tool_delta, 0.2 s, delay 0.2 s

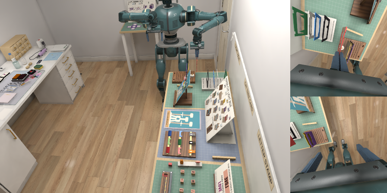R -31 876 1765, 0 100 0, -99 0 17, 110. L 307 1004 1636, 0 100 -2, -99 1 17, 2. Base. Camera 1283, -9 65 76, 99 13 0

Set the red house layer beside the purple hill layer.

R500500500 L447579482499503501501 B500500500
